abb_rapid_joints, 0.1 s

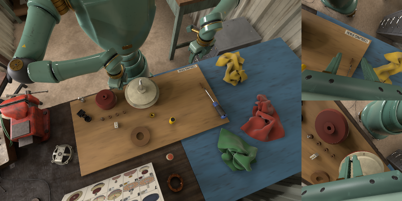R joints 90 33 -94 121 111 -105 61, 389 -101 129, 1 0 -100, -87 49 -1, 8. L joints 70 70 -63 128 122 -118 -75, 386 306 172, -1 0 -100, -17 98 1, 54. Torso joints 292. Base. Camera 770 -78 801, -36 13 -93, 34 94 0
T_ROB_R: MoveAbsJ [89.6,32.8,-94.0,120.8,110.7,-104.7,61.1], vmax, fine, tool0;
T_ROB_R: g_MoveTo 7.7;
T_ROB_L: MoveAbsJ [70.1,69.7,-63.2,127.8,121.7,-117.9,-74.9], vmax, fine, tool0;
T_ROB_L: g_MoveTo 53.9;
Set_torso [291.9];
Set_base [0.0,0.0,0.0];

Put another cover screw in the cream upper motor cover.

T_ROB_R: MoveAbsJ [90.2,27.3,-96.8,122.2,109.5,-102.9,81.9], vmax, fine, tool0;
T_ROB_R: g_MoveTo 0.0;
T_ROB_L: MoveAbsJ [70.2,69.7,-63.1,127.9,121.9,-117.9,-74.8], vmax, fine, tool0;
